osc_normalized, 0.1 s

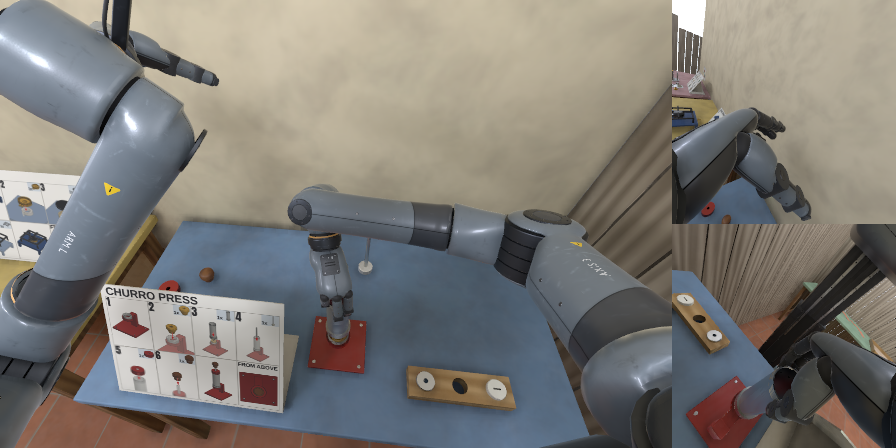R 449 -74 1061, 0 0 -100, -100 -2 0, 44, tips 17 11 124, 26 71 124, 6 72 124, -14 43 56. L 599 131 1499, 74 -45 -50, -58 -80 -13, 96, tips 17 13 122, 29 -106 124, 6 -107 125, -18 -107 121. Base. Camera 128 -13 1658, 67 -11 -74, -17 -99 0

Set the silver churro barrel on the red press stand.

[-0.008, -0.002, -0.012, 0.000, 0.000, 0.000, 0.39, 0.000, 0.000, 0.000, 0.000, 0.000, 0.000, 0.000, 0.000, 0.000, 0.000, 0.000, 0.000, 0.000, 0.000, 0.000, 0.000, 0.000, 0.000, -1.00, 0.000, 0.000, 0.000, 0.000, 0.000, 0.000, 0.000, 0.000, 0.000, 0.000, 0.000, 0.000, 0.000, 0.000, 0.000]
